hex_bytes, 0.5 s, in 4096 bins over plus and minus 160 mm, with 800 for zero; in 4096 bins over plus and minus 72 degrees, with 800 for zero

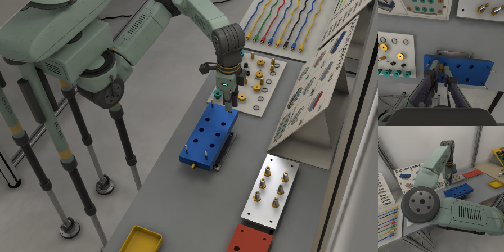R 43 1028 975, 0 100 1, -33 1 -94, 9. Base. Camera 2029, -6 75 66, 100 8 0

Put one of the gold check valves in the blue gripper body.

6F4C3D91D800800800FF5800800800
